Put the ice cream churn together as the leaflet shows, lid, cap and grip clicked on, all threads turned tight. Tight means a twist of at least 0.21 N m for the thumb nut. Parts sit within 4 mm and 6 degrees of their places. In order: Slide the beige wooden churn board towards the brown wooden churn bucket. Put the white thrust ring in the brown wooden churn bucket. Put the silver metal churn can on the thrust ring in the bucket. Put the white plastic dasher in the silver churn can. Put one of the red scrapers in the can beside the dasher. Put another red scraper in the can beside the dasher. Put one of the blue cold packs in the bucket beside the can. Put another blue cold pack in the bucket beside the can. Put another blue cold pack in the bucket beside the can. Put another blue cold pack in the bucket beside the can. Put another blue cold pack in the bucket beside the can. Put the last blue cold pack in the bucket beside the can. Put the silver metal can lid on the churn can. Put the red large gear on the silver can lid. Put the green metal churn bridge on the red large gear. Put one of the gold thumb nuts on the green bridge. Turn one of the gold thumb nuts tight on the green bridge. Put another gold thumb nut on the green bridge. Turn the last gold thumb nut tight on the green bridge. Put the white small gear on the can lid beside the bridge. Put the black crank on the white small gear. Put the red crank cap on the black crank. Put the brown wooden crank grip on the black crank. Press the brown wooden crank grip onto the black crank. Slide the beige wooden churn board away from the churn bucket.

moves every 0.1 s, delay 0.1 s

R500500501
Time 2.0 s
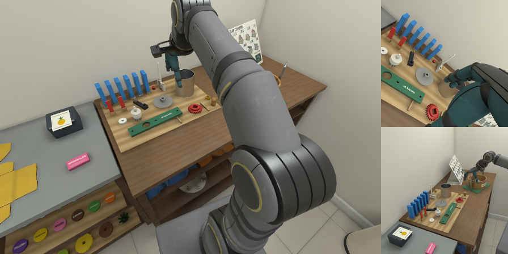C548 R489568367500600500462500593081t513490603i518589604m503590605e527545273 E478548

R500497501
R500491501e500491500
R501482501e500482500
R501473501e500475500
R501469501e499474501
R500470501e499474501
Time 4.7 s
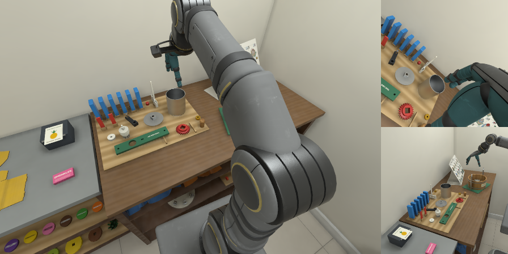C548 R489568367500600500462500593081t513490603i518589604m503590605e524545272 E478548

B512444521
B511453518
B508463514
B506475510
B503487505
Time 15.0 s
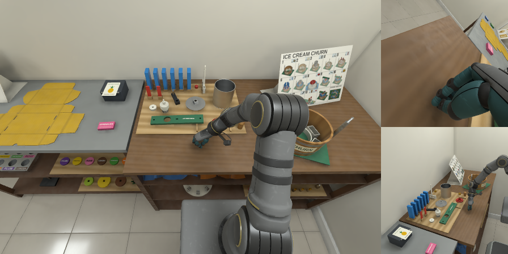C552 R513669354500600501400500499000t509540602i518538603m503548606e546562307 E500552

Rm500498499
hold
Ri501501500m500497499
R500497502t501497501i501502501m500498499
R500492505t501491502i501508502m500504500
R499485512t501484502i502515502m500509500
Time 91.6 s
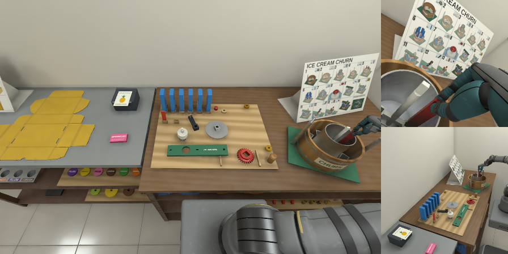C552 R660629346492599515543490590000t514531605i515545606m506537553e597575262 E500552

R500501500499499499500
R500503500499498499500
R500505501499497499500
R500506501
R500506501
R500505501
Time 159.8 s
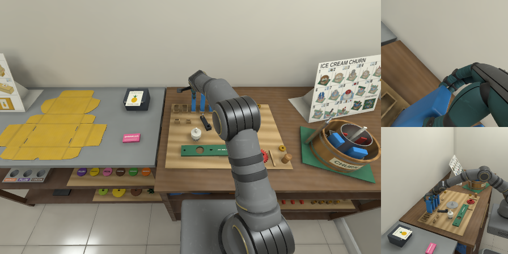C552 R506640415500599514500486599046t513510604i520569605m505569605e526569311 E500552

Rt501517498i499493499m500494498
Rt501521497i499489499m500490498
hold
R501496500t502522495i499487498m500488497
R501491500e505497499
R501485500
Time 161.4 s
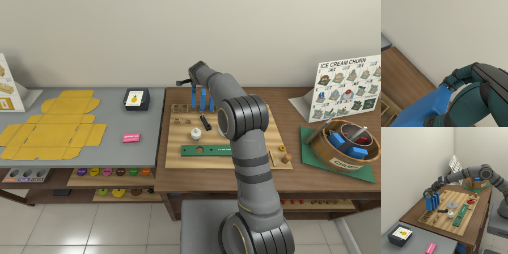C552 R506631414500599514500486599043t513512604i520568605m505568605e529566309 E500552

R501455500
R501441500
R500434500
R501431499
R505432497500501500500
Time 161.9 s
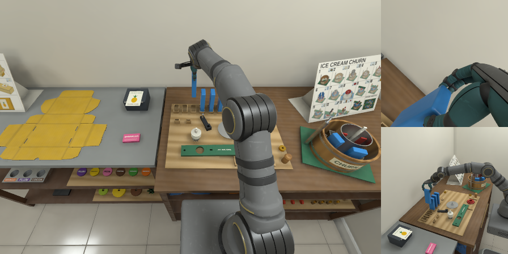C552 R506610415500599514500486599043t513512604i520568605m505568605e531563307 E500552

R512435494500502500500
R528450487500504500500
R544468480500506500500
R557485474500508500500
R562494471500508500500
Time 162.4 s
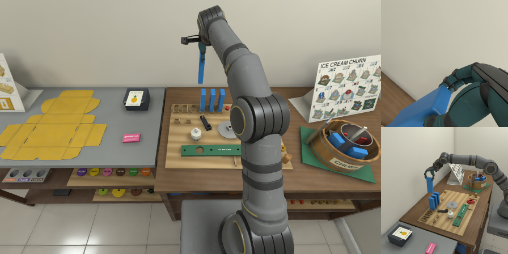C552 R516588410500599514505486599043t513512604i520568605m505568605e534559303 E500552

R563498470499509500500
R562499471499509500500
R562499471499509500500
R563500471499509500500
R563499471499509500500
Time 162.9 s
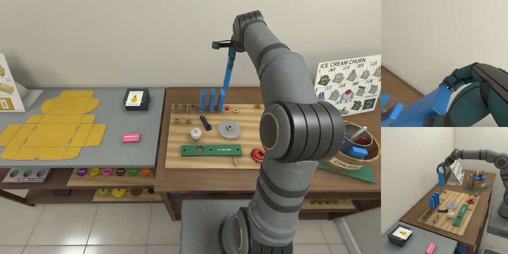C552 R543587397502599514518486597043t513512604i520568605m505568605e541549288 E500552

R562499471499509500500
R562499471500509500500
R562499471500509500500
R563499471499509500500
R562499472499509500500
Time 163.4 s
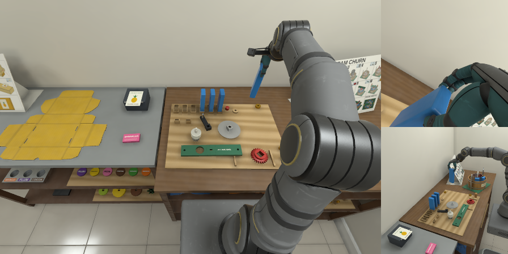C552 R567587386503599513530486594043t513512604i520568605m505568605e545546277 E500552

R562500472499509500500
R562499472500508500500
R562499471500508500500
R562499471499509500500
R562499471499509499500
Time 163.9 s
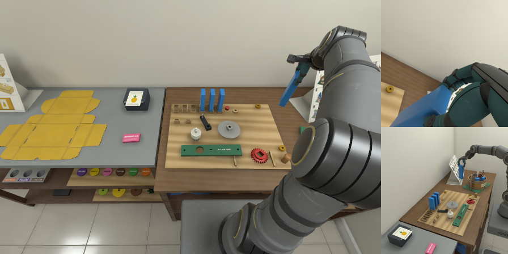C552 R594587373505599512542487590043t513512604i520568605m505568605e547545274 E500552

R562500472499509499500
R562499472500509500500
R562500471500509500500
R562499471500509500500
R562499471500509500500
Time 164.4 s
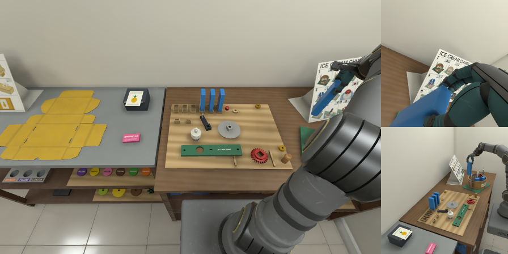C552 R624587360506599511555487583043t513512604i520568605m505568605e553546276 E500552

R562499472500509500500
R562500472500509499500
R562500472500509499500
R562500471500509499500
R561499471500509500500
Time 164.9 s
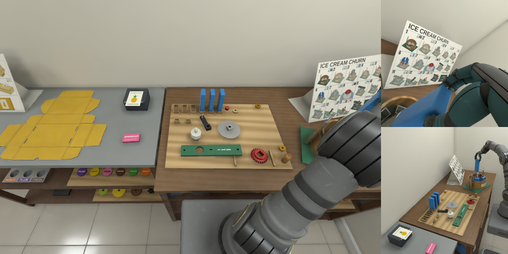C552 R651587347508599510565488575043t513512604i520568605m505568605e564551281 E500552

R561501471500509500500
R559507473500508500500
R554517475500508499500t501523495i500489499m499490498
R539535483
R521549491500503499500
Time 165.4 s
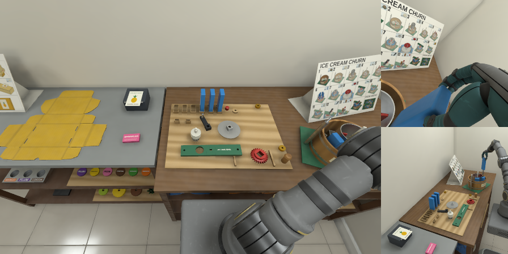C552 R677590335509599508574488566043t513512604i520568605m505568605e582564284 E500552

R507550497
R501540500
R499523500
R499510501
hold
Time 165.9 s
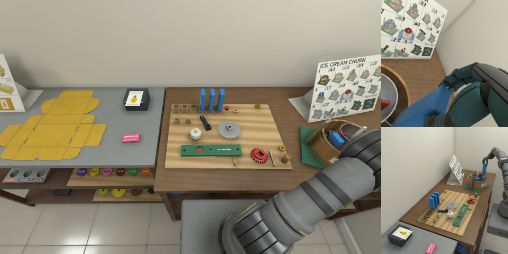C552 R680608333509599508575488565043t513512604i520568605m505568605e584566284 E500552

hold
hold
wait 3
R498499501
hold
hold
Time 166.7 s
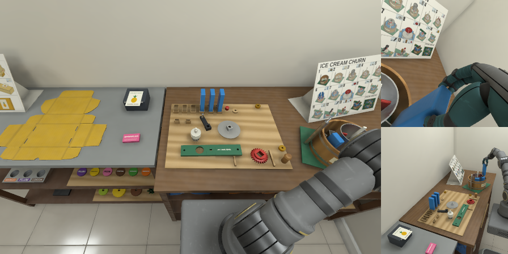C552 R680608334509599508575488565043t513512604i520568605m505568605e584566284 E500552

hold
hold
R500502500
R500506500500500501500
R500515500
R500523501
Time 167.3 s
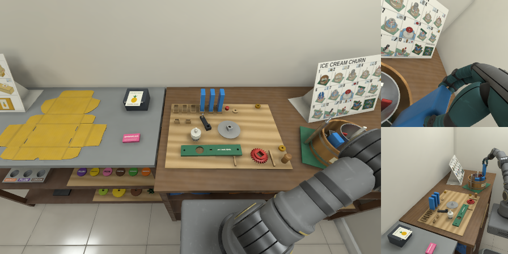C552 R680609333509599508575488565043t513512604i520568605m505568605e584566284 E500552

R500528501
R499530501
R499530500
R499530500
R500526500
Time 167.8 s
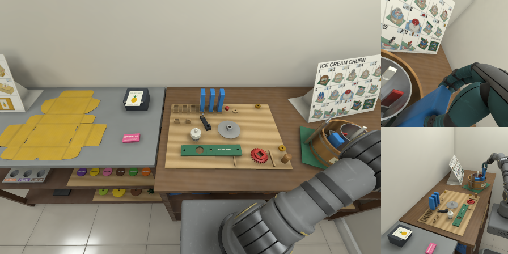C552 R680622334508599508575488565043t513512604i520568605m505568605e585567284 E500552

R500520500
R500511500
hold
hold
hold
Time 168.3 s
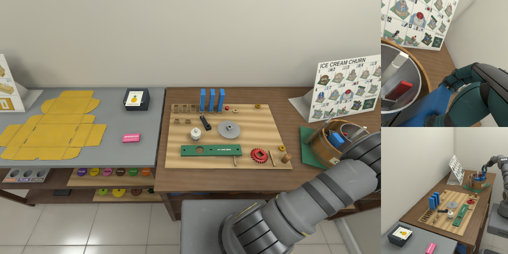C552 R680629333508599508575488565043t513512604i520568605m505568605e586568284 E500552

hold
R499501501500499499500
R499503501
R499504501
R500505500
R500505500
R500506500
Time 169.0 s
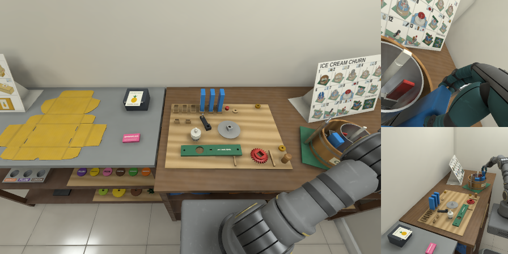C552 R680630334509599508574488566043t513512604i520568605m505568605e587568284 E500552

R499506501
R499507501
R499506500
R500506500
R500506500
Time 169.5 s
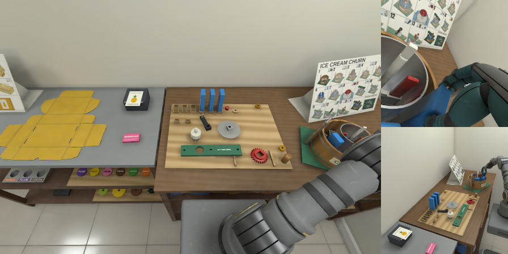C552 R680634334509599508574488566043t513512604i520568605m505568605e587569284 E500552

R500506501
R500506501t503523495i498488498m501490498
R500506500
R499506500
R499506500
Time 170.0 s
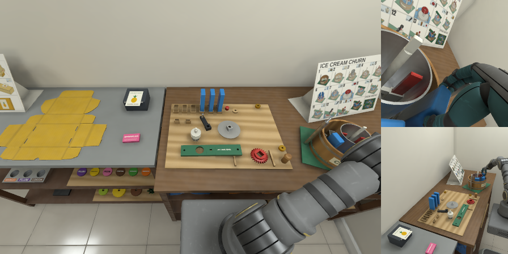C552 R680637334509599508575488566043t514512604i520568605m506568605e588570284 E500552

R499506501
R500506501
R500504500
hold
hold
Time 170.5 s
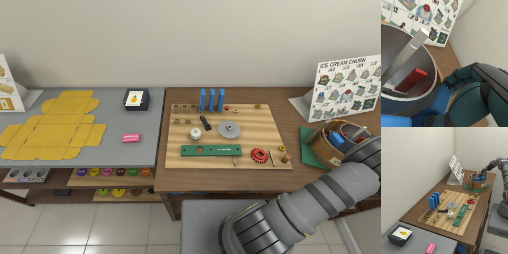C552 R680639334509599508575488566043t514512604i520568605m506568605e589571284 E500552

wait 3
Rt500512498i500494499m500495499
Rt499500500i500499500m500499500
Rt500499500i500501500m500501500
Rt500499500i500502500m500502500
Rt500499500i500502500m500502500
Rt500498500i500503500m500503500
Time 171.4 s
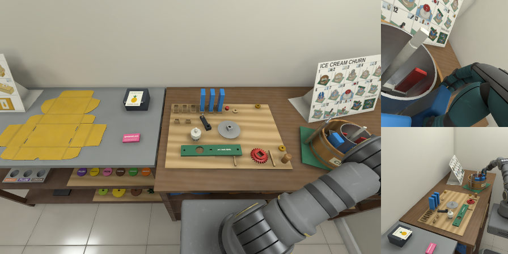C552 R680639334509599508575488566047t513510605i520569605m506569605e589571284 E500552

R499500501t500491500i500508500m500508500
Rt500491500i500508500m500508500
Ri500505500m500505500
Rt499497500i500501500
R500495500
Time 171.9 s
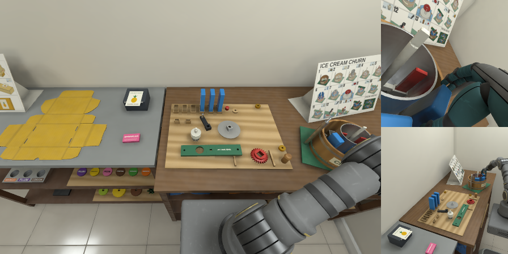C552 R680639334509599508575488566064t513502605i520578605m506578605e589571284 E500552

R500487500
R495476503500499500500
R487465507500498500500
R474459514500496500500
R461460520499494500500
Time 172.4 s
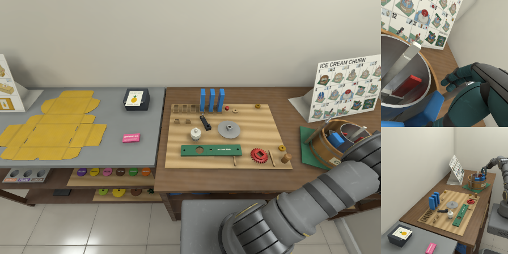C552 R678633334509599508574488566065t513500605i520578605m506578605e586568284 E500552

R451464525499493501500
R447466527499492501500
R447467527499492501500
R447467527498492501500
R447467527498492501500
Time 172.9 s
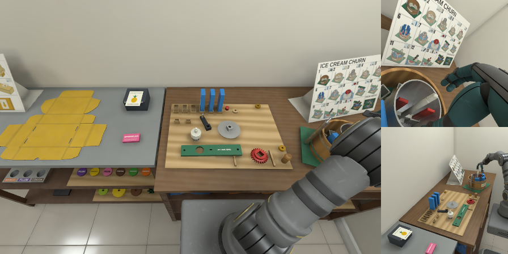C552 R661618343508599508568488573065t513500605i520578605m506578605e572556283 E500552

R447466527499492501500
R446469527499492501500
R445472528499492501500
R443479529498491501500
R441487530498491501500
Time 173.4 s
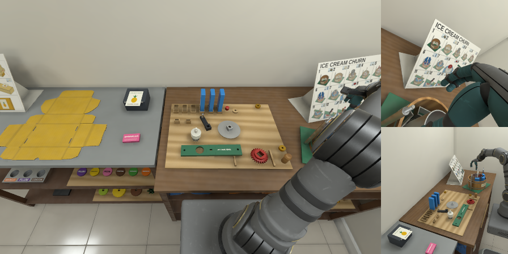C552 R636603356507600507558490581065t513500605i520578605m506578605e559549281 E500552

R440493530498491501500
R440497531499491501500
R440499531499491501500
R440500531499491501500
R440500531499491501500
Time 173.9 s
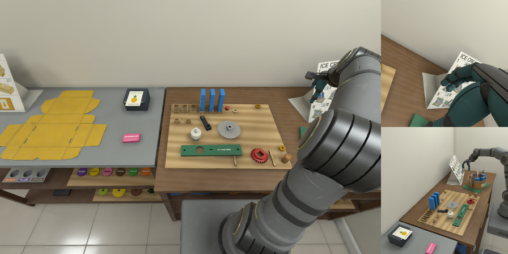C552 R610599369505600506546493588065t513500605i520578605m506578605e552547279 E500552

R439500531499491501500
R439500531498491501500
R439500531498491501500
R440501531499491501500
R440505531499491501500
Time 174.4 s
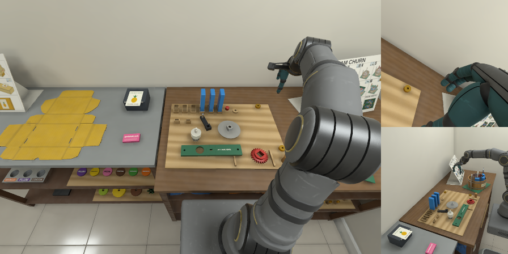C552 R586599381503600504535495593065t513500605i520578605m506578605e548547281 E500552

R441510530499491501500
R443517530499491500500
R444523529499491500500
R446528528499491501500
R446530527499492501500
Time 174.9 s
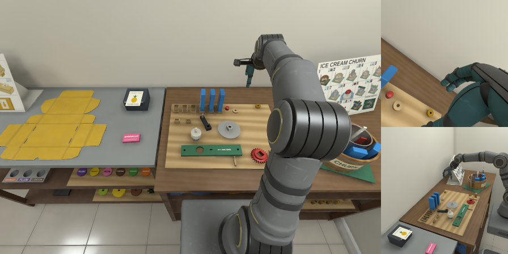C552 R557604395502600502521497598065t513500605i520578605m506578605e544550290 E500552

R447530527500492501500
R446530527500492501500
R446530528500492501500
R447531527499492501500
R447531527499492501500
